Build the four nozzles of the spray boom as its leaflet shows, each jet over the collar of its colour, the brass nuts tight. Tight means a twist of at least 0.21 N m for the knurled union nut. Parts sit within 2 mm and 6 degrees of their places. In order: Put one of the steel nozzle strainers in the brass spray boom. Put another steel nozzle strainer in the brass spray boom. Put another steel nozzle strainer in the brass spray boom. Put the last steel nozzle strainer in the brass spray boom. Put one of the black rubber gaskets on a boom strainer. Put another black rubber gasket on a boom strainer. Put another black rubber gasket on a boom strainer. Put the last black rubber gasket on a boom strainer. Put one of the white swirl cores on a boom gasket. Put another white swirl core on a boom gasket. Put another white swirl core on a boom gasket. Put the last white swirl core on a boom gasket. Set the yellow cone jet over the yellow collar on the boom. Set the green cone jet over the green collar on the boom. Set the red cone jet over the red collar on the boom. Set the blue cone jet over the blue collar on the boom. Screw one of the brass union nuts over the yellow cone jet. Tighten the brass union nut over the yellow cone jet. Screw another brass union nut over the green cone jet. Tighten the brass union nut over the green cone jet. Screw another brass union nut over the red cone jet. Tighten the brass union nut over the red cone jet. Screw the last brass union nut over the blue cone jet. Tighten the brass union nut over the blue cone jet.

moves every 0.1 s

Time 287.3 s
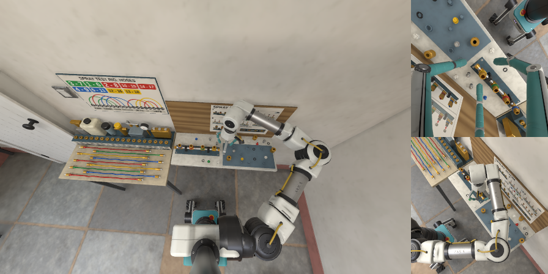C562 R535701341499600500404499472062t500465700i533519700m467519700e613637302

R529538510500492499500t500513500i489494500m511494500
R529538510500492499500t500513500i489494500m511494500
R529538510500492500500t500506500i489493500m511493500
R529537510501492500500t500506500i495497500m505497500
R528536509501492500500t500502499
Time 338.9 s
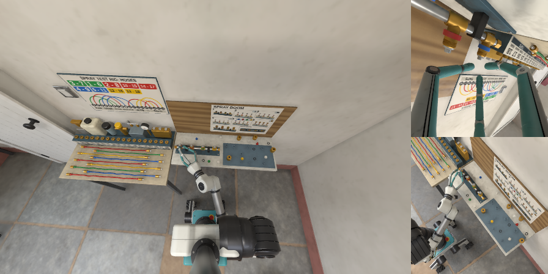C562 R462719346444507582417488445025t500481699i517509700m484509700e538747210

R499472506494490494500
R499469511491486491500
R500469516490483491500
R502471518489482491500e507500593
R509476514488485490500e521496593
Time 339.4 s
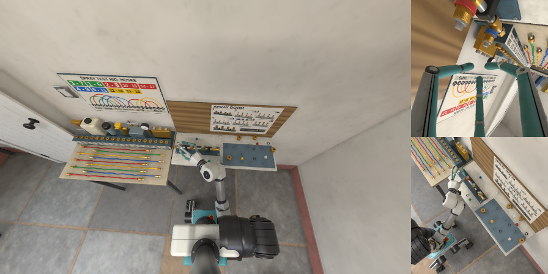C562 R462709350432520571427489433027t500480699i517509700m483510700e534748234

R518480507486489489500e522491585
R523485499484495487500e514487572
R524489493482499486500e514483566
R523492491482501485500e519479565
R523494490482502484500e524474566
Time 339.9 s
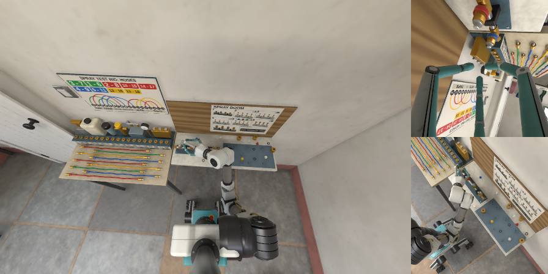C562 R470704350431548555432484428027t500480699i517509700m483510700e542743264

R523496490482503484500e526470564
R523497490482504484500e525467561
R522498490482504484500e528463558
R521500489482504484500e547453561
R520503490482504484500e562444560
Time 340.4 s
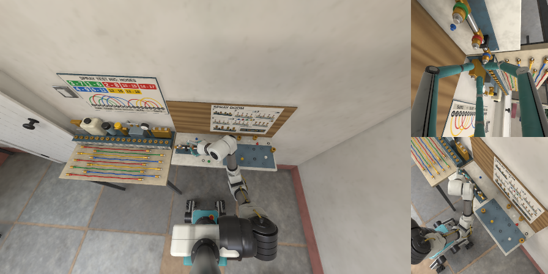C562 R481705345448574542425483436027t500480699i517509700m483510700e554730289

R520507491482504484500e565438555
R519511491482504484500e554438545
R516514491483505484500e541442536
R513516491483505484500e530447529
R511518492483505483500e520452524
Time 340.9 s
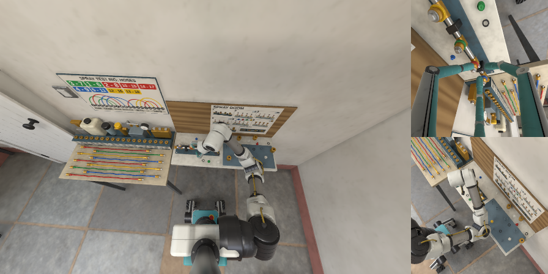C562 R490711340470592525417487446027t500480699i517509700m483510700e575705308

R510520493484505483500e512456521
R509522494484505483500e506460518
R508523494485505483500e502465516
R508526494486505484500e500471513
R509535492491504489500e511477506
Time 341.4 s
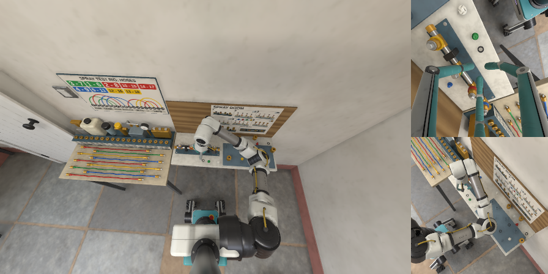C562 R496721336495600504411497454027t500480699i517509700m483510700e577688316

R511543491495502494500e524483499
R510543493e527487496
R506535495e521490496
R502522498e512494498
hold
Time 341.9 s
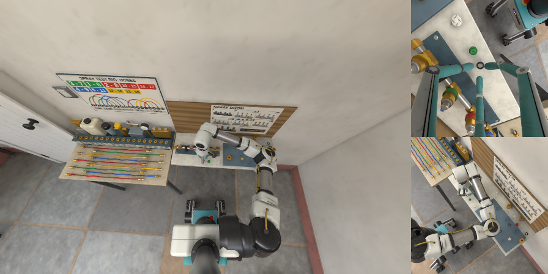C562 R499736333500600500410500456027t500480699i517509700m483510700e584682316

hold
hold
hold
R498506498e503496500
R497512497e504493500
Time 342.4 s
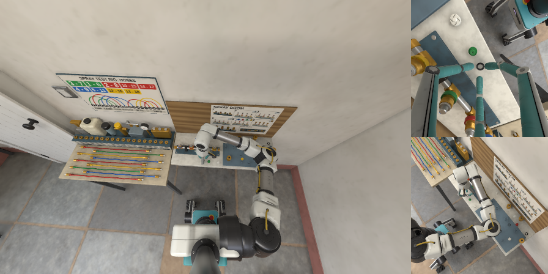C562 R499738333500600500410500456027t500480699i517509700m483510700e585682316

R497515497e504495500
R498512498
R499509499
R499507500
R499504499
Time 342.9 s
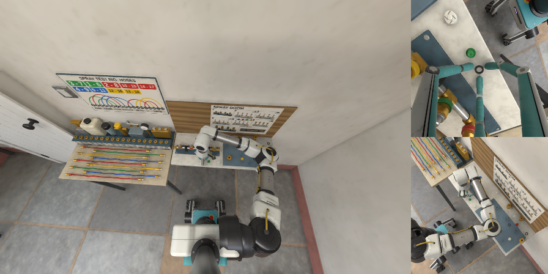C562 R499743333500600500410500456026t500480699i517509699m483510699e585681316

hold
Ri500501500
Rm499500500
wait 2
R499503499i501502501m499500501
R499504499t500502501i499500501m501499501
R499505499t500504500i497499500m503498500
Rt500505500i496498500m504498500
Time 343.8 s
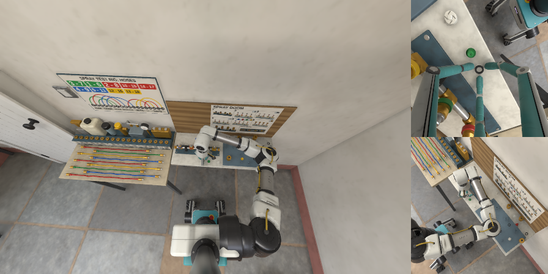C562 R499743333500600500410500456025t500481700i516509699m484509699e585681317

Rt500506500m504497500
R499505499i496498500m504497500
Rt500505500i497498500m504497500
Rt500506500i496498500m504497500
Ri501500500m499500500
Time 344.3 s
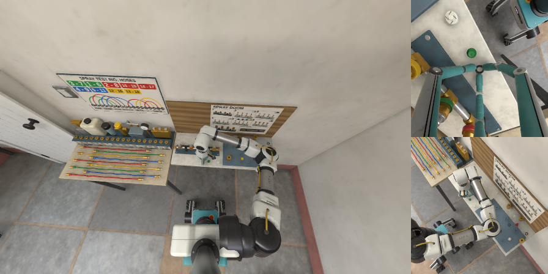C562 R499743334500600501410501456015t500486700i513507699m488507699e585681317

Rt500501500m499501500
Rt500507497i492496497m508495497
Ri490495497m510494497
Rm509495497
Rm507497498
Rt500505499m507497498
hold
R499503498t500507498i490496497m509496497
R499502498t500508498i489495497m511495497
R499501498t500509498i488494496m512494496
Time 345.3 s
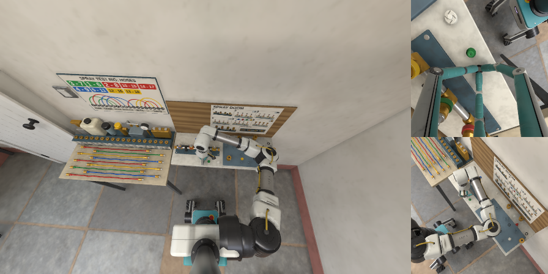C562 R499743333500600500410500456007t500490698i509504698m491504698e585681316

R499501499t500509497i487494495m513494495
R499500499t500510497i486493495m514493495
R499498498t500511496i485492494m515492494
R499495498t500512496i483491493m517491493
R499492499t500513495i482490492m518491492
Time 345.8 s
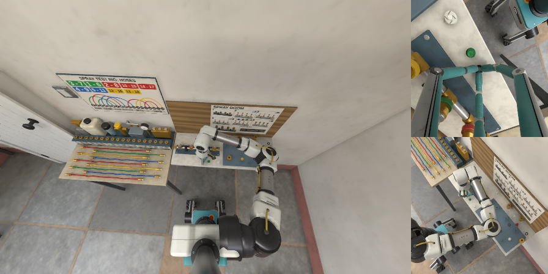C562 R499743333500600500410500456007t500490698i509505698m491504698e585681316

R499487499t500514495i481490492m520490491
R499485499
R499487499
hold
hold
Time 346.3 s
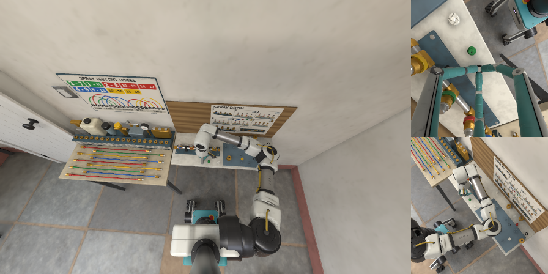C562 R499738333500600500410500456007t500490698i509505698m491504698e585679317

hold
hold
R499491499
R500482499
R503467502e504472505
R508457507e510464504
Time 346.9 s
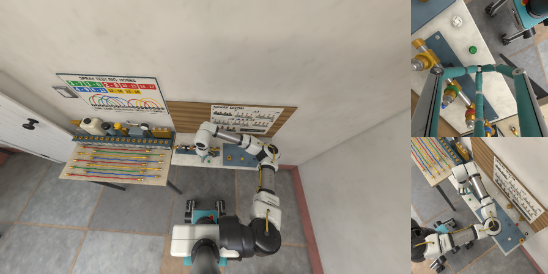C562 R499732333500600500410500456007t500490698i509505698m491504698e585676317

R519454517e518454501
R531458527e526457495
R539468535e530467491
R541478537
R535491531
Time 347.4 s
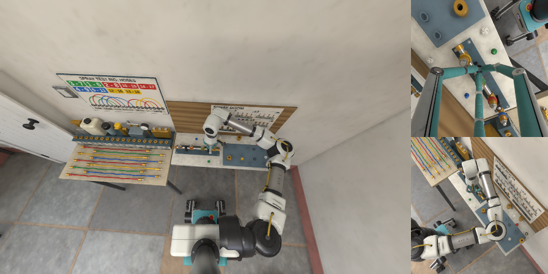C562 R511718344500600500410500456007t500490698i509505698m491504698e594660316

R525500522
R513504512
R505503505
hold
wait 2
R499500499
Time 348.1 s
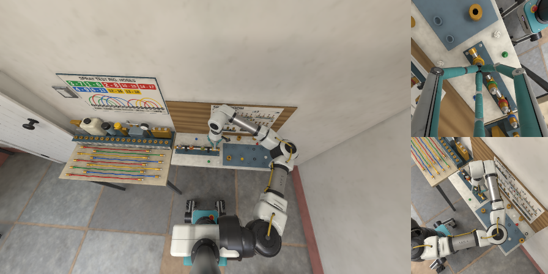C562 R518719350500600500410500456007t500490698i509505698m491504698e598660314

R499501499
R500503499
R500504499
R499504499
R499504499
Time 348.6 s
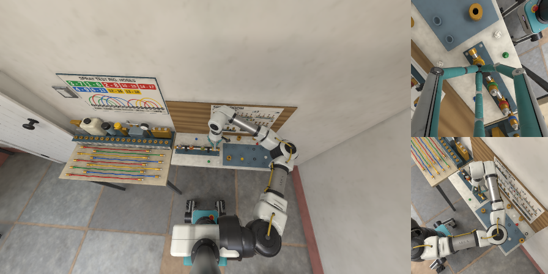C562 R518720350500600500410500456007t500490698i509505698m491504698e598660314

hold
hold
hold
hold
R499501499
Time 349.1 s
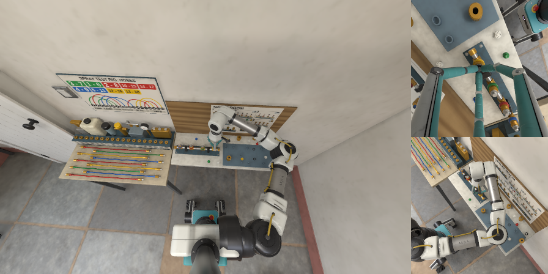C562 R518721350500600500410500456007t500490698i508505698m491504698e598661314

R499502499
R499502499t500509496i488493494m514494494
Rt500498500i499499499m502501499
Rt500491501i507504501m493505501
Rt500490502i509505502m492507501
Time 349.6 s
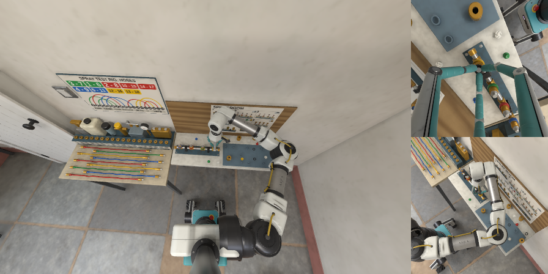C562 R518722350500600500410500456016t500484698i512507698m488506699e598661314

Rt500491502i508505502
Rt500498501i503502501m497502501
R499495499
R499491499
R499484499t500501500
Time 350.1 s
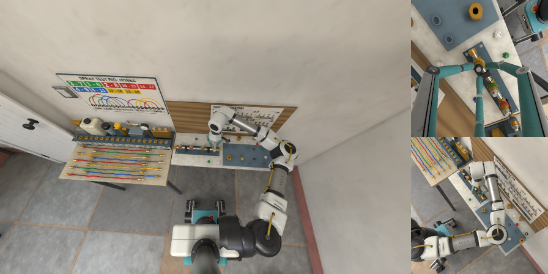C562 R518721350500600500410500456027t500480700i517510700m483510700e598661314

R501480499
R512482496
R526488493t500499500
R543498490
R555507488
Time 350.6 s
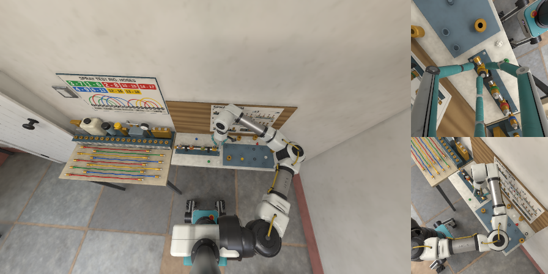C562 R528716348500600500410500456027t500480700i517510700m483510700e604658311

R562514486
R564516485
R564517485
R564517485
R564517485
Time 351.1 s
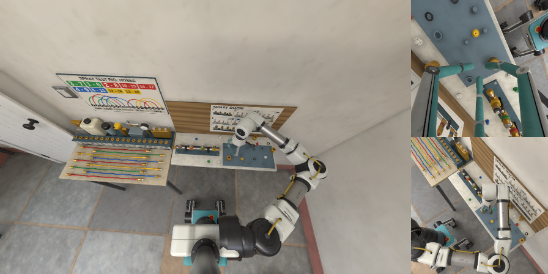C562 R554723343500600500410500456027t500480700i517510700m483510700e624661293

R564516485
R564516486
R564516486e531496448
R561517487
R555517487
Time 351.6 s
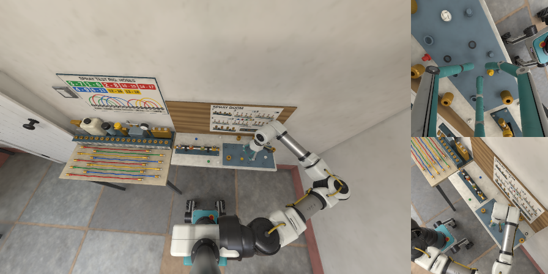C562 R581731338500600500410500456027t500480700i517510700m483510700e638661272

R542518489
R529516493
R515511496
R506505498
hold
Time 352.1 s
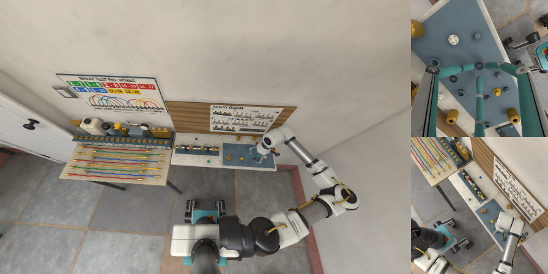C562 R591736336500600500410500456027t500480700i517510700m483510700e642661263

hold
R499499499
hold
R499502499
R499508499
R499512499
R499512499
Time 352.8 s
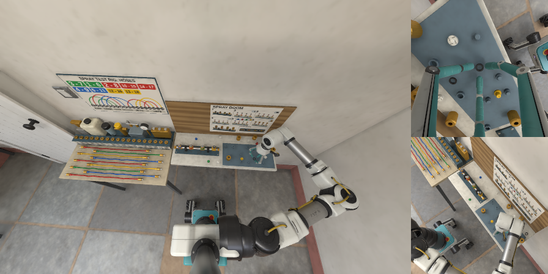C562 R591738336500600500410500456027t500480700i517510700m483510700e642662263

R499511499
R499509499
R499508499
hold
Rt500504500i497499500m503498500
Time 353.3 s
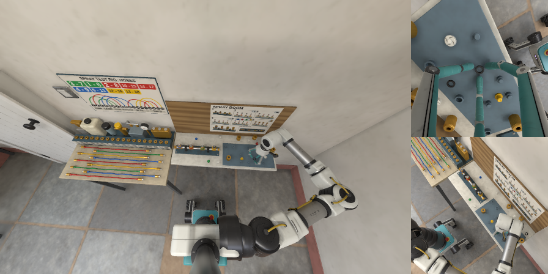C562 R591741336500600500410500456027t500480700i518510699m483510700e642663263

Rt500505500i495498500m504497500
Rt500505500
Rt500505500i496498500m504498500
Rt500505500i496498500m504498500
Rt500505500i496498500m504498500
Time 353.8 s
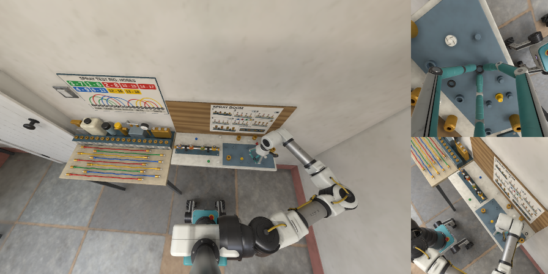C562 R591741336500600501410500456016t500486699i513507699m488507699e642663263

Rt500505500i501500500m500500501
Rt500506498i493496498m507496498
Rt500506498i491495497m509495497
Rt500506498i490494497m509494497
Rt500506498
Ri492496498m508497498
hold
R500503499t500506499i491495497m509496497
Rt500506498i490494496m511495496
R499501499t500507498i488493496m512494496
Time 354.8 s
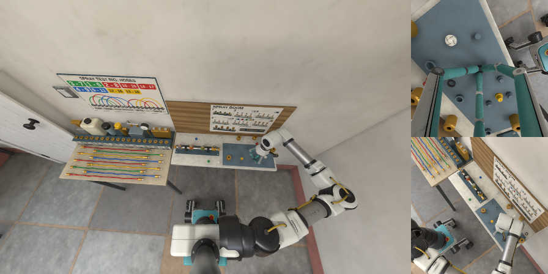C562 R591741336500600500410500456007t500491698i510506698m491504698e642663263

R499500498t500508497i487493495m513494495
R499499498t500509497i486492495m514493495
R500498498t500510496i485491494m515492494
R499495499t500511496i483490493m517491493
R499492499t500513495i482489492m518491492
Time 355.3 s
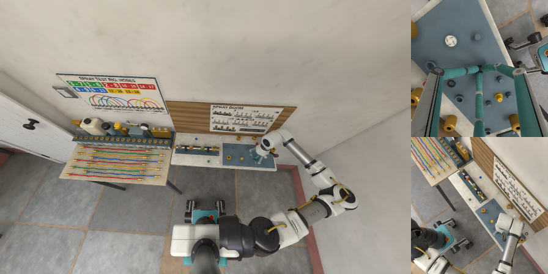C562 R591741336500600500410500456007t500491698i509506698m491504698e642663263

R499487499i481489491m520490491
R499484499t500514495i480488491
R499486499
hold
hold
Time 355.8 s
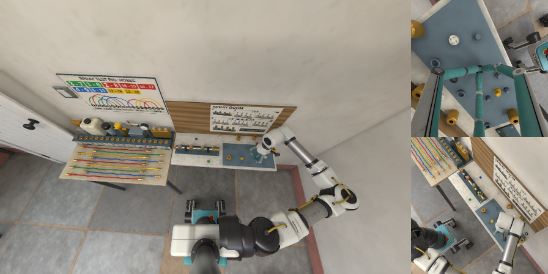C562 R591736336500600500410500456007t500492698i509506698m491504698e642662263

hold
hold
R493495500
R485490502
R471486504
R458483507e488500529
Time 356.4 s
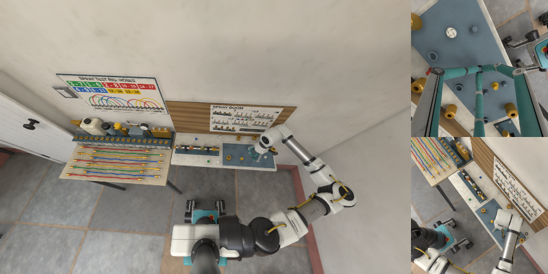C562 R585734337500600500410500456007t500492698i509506698m491504698e641662266

R445482509e482500539
R437480511
R433480511
R432479511
R432480511
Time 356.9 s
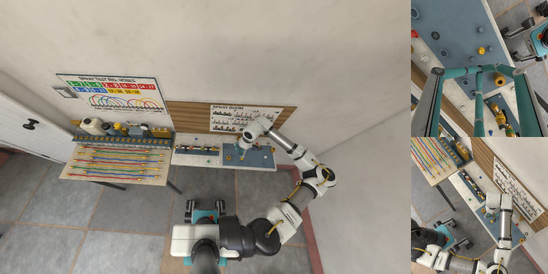C562 R560726341500600500410500456007t500492698i509506698m491504698e630662285

R431480511
R431480511
R431480511e455493544
R431482511
R431484511
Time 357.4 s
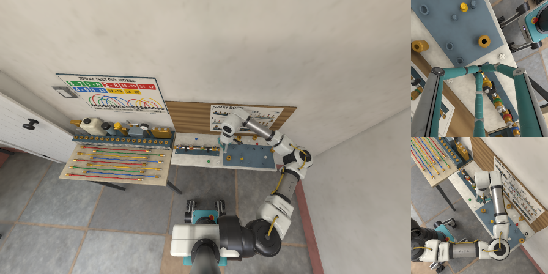C562 R534719346500600500410500456007t500492698i509506698m491504698e611660305

R430488511
R430491511
R433495511
R438499510
R451505507501500501500
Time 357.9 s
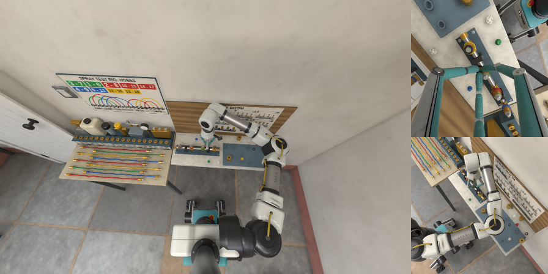C562 R505716351500600500410500456007t500492698i509506698m491504698e588658319

R466509505
R482508502
hold
hold
hold
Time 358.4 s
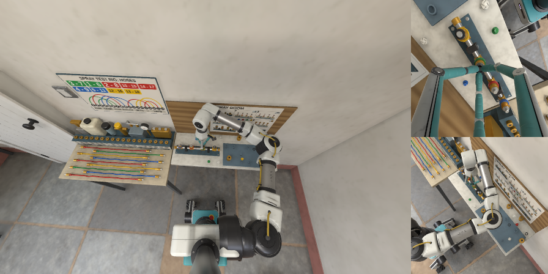C562 R499718352500600500410500456007t500492698i509506698m491504698e581659321

R499499499
hold
R499500499
R499501499
R499502499
R499503499
R499504498
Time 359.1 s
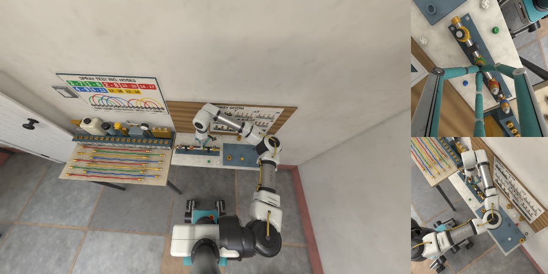C562 R498719352499600500410500456007t500492698i509506698m491504698e581660321

R499505498
R499504499
hold
hold
hold
R499501499
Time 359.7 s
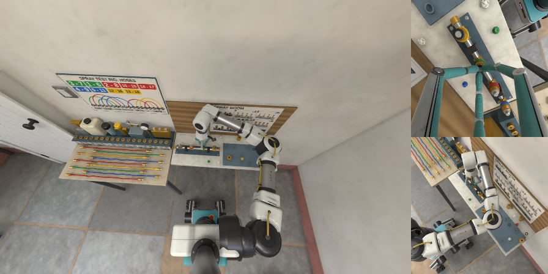C562 R498721352499600500410500456007t500492698i509506698m491504698e581661321

R499503499
Rt500508497i487492494m514493494
Rt500497500i498498499m502500499
Rt500490502i506503501m494505501
Rt500489502i508505501m492506501
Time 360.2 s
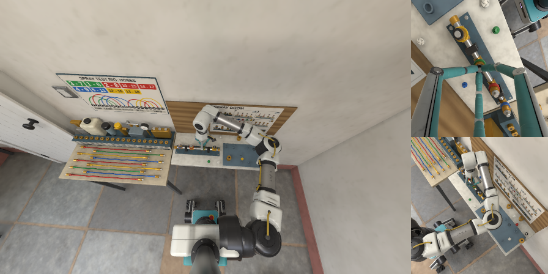C562 R498722352499600500410500456010t500488698i510505698m490505698e581661321

Rt500490502m491506502
Rt500497501i503502501m496502501
Rt500501500m500501500
R499498499
R499495499m501500500
R499491499
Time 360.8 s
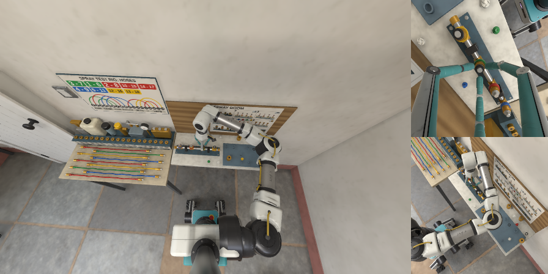C562 R498722352500600500410500456027t500481700i517510700m483510700e581661321

R499484499
R501480499t500499500
R512480499
R527485499m499500500
R545493500
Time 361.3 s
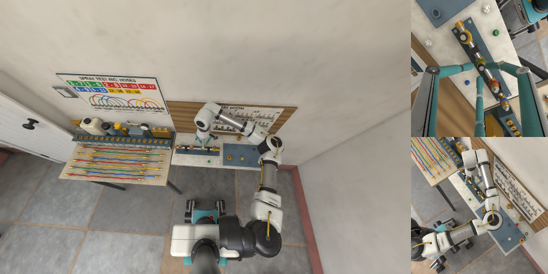C562 R502715352499600500410500456027t500480700i517510700m483510700e584658320

R557501500
R564506500
R567508500
R568508500
R568509500
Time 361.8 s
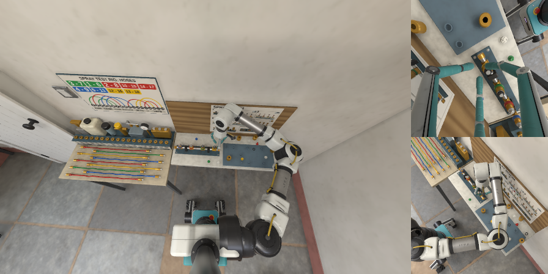C562 R525717353499600501410499456028t500480700i517510700m482510700e605660310

R567509500
R567509501
R567509501
R567509501e537500462
R568509500e534499462
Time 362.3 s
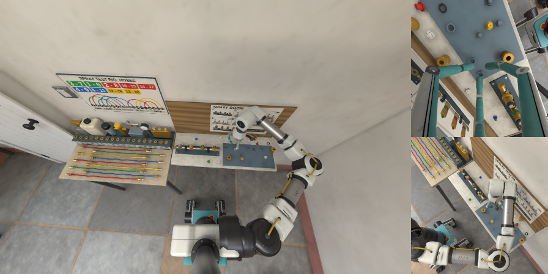C562 R556722354499600500410499456028t500480700i517510700m482510700e622661295

R567508500e530497464
R567509500500500499500
R566510501
R561516501
R551522500
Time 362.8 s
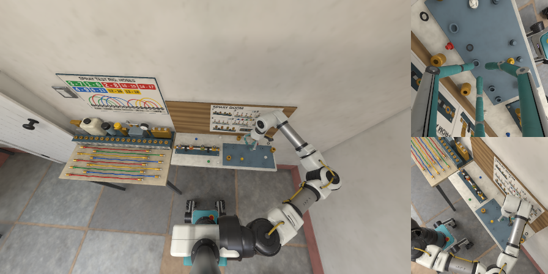C562 R581725354499600500410499456028t500480700i517510700m482510700e633660280

R534527499
R518526499
R506518499
hold
R499502499
